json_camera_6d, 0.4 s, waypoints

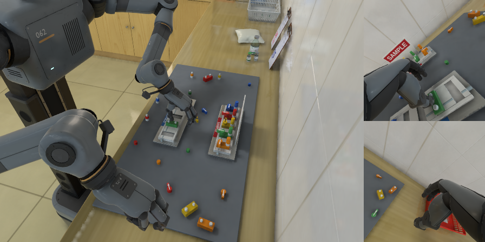R -83 193 527, 0 73 69, 93 26 -27, 60, tips 17 9 123, 27 85 125, 6 85 125, -13 40 66. L -5 -3 993, 0 72 69, -95 -22 23, 56, tips 17 -11 123, 27 -83 125, 6 -83 125, -13 -40 67. Base. Camera 755, 0 -72 -69
{"right": {"position": [-0.083, 0.193, 0.527], "rotation": [0.373, -0.637, 0.675, 0.928, 0.259, -0.268], "gripper": 0.060, "thumb": [0.017, 0.009, 0.123], "index": [0.027, 0.085, 0.125], "middle": [0.006, 0.085, 0.125], "ring": [-0.013, 0.040, 0.066]}, "left": {"position": [-0.005, -0.003, 0.993], "rotation": [-0.316, 0.654, -0.687, -0.949, -0.217, 0.230], "gripper": 0.056, "thumb": [0.017, -0.011, 0.123], "index": [0.027, -0.083, 0.125], "middle": [0.006, -0.083, 0.125], "ring": [-0.013, -0.040, 0.067]}, "base": [0.000, 0.000, 0.000]}

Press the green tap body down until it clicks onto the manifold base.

{"right": {"position": [-0.083, 0.193, 0.527], "rotation": [0.373, -0.637, 0.675, 0.928, 0.259, -0.268], "gripper": 0.060, "thumb": [0.017, 0.008, 0.123], "index": [0.027, 0.085, 0.125], "middle": [0.006, 0.085, 0.125], "ring": [-0.013, 0.040, 0.066]}, "left": {"position": [-0.005, 0.007, 1.008], "rotation": [-0.316, 0.653, -0.688, -0.949, -0.215, 0.231], "gripper": 0.057, "thumb": [0.017, -0.010, 0.123], "index": [0.027, -0.083, 0.125], "middle": [0.006, -0.084, 0.125], "ring": [-0.013, -0.040, 0.067]}, "base": [0.000, 0.000, 0.000]}
